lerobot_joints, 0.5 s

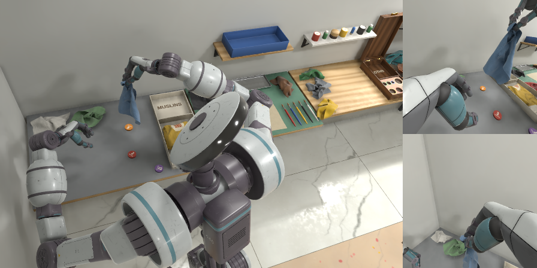R joints 68 48 -42 117 46 -67 70, 743 -125 417, 21 51 -84, 98 -12 17, 0, tips 21 47 154, 29 64 155, 6 61 153. L joints 45 32 -21 97 73 -72 12, 695 119 201, -27 -55 -79, -90 43 1, 45, tips 21 -26 153, 30 -91 154, 6 -91 154. Torso joints 524. Base. Camera -303 412 1531, 43 -44 -78, -61 -79 10
{"right_j1.pos": 68.4, "right_j2.pos": 47.6, "right_j3.pos": -41.9, "right_j4.pos": 116.9, "right_j5.pos": 46.4, "right_j6.pos": -67.1, "right_j7.pos": 69.6, "right_grip.pos": 0, "right_thumb_x.pos": 21.0, "right_thumb_y.pos": 47.2, "right_thumb_z.pos": 154.0, "right_index_x.pos": 29.5, "right_index_y.pos": 64.0, "right_index_z.pos": 155.3, "right_middle_x.pos": 6.3, "right_middle_y.pos": 61.3, "right_middle_z.pos": 152.8, "left_j1.pos": 44.8, "left_j2.pos": 32.2, "left_j3.pos": -21.5, "left_j4.pos": 97.5, "left_j5.pos": 73.4, "left_j6.pos": -71.8, "left_j7.pos": 12.4, "left_grip.pos": 38, "left_thumb_x.pos": 21.2, "left_thumb_y.pos": -25.6, "left_thumb_z.pos": 153.0, "left_index_x.pos": 29.8, "left_index_y.pos": -90.7, "left_index_z.pos": 154.2, "left_middle_x.pos": 5.6, "left_middle_y.pos": -90.9, "left_middle_z.pos": 154.3, "t1.pos": 523.5, "forward.pos": 0.0, "left.pos": 0.0, "turn_left.pos": 0.0}

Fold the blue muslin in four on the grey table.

{"right_j1.pos": 64.7, "right_j2.pos": 47.1, "right_j3.pos": -41.5, "right_j4.pos": 126.0, "right_j5.pos": 38.3, "right_j6.pos": -71.4, "right_j7.pos": 82.0, "right_grip.pos": 0, "right_thumb_x.pos": 25.7, "right_thumb_y.pos": 81.8, "right_thumb_z.pos": 139.2, "right_index_x.pos": 28.5, "right_index_y.pos": 39.9, "right_index_z.pos": 144.3, "right_middle_x.pos": 6.8, "right_middle_y.pos": 54.5, "right_middle_z.pos": 149.3, "left_j1.pos": 44.7, "left_j2.pos": 32.2, "left_j3.pos": -21.5, "left_j4.pos": 97.3, "left_j5.pos": 73.4, "left_j6.pos": -71.8, "left_j7.pos": 12.3, "left_grip.pos": 38, "left_thumb_x.pos": 21.4, "left_thumb_y.pos": -25.8, "left_thumb_z.pos": 153.0, "left_index_x.pos": 29.8, "left_index_y.pos": -90.3, "left_index_z.pos": 154.2, "left_middle_x.pos": 5.7, "left_middle_y.pos": -90.6, "left_middle_z.pos": 154.2, "t1.pos": 524.2, "forward.pos": 0.0, "left.pos": 0.0, "turn_left.pos": 0.0}
